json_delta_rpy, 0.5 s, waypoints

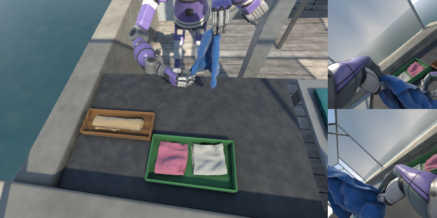R 645 59 1019, -21 97 -10, 97 22 9, 9, tips 15 36 124, 21 59 125, 4 61 125, -13 58 122. L 601 140 1226, 31 9 -95, -95 0 -31, 0, tips 15 -44 122, 21 -58 125, 4 -58 125, -12 -54 122. Base. Camera 1219 77 1647, -50 -17 -85, -15 98 -11

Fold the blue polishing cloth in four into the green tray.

{"right": {"grip": 0.00, "thumb": {"thumb_x": 2.4, "thumb_y": 23.8, "thumb_z": -9.3}, "index": {"index_x": -1.0, "index_y": -13.1, "index_z": -5.0}, "middle": {"middle_x": 0.0, "middle_y": -7.5, "middle_z": -2.8}, "ring": {"ring_x": 0.0, "ring_y": -1.5, "ring_z": 0.0}}, "left": {"position": {"x": 0.0, "y": -0.1, "z": 0.4}, "thumb": {"thumb_x": 2.3, "thumb_y": -16.6, "thumb_z": -8.2}, "index": {"index_x": -0.9, "index_y": 11.9, "index_z": -4.6}, "middle": {"middle_x": -0.2, "middle_y": 6.1, "middle_z": -2.7}, "ring": {"ring_x": 0.0, "ring_y": 0.1, "ring_z": 0.0}}, "base": {"forward": 0.3, "left": 0.1, "turn_left": 0.0}}
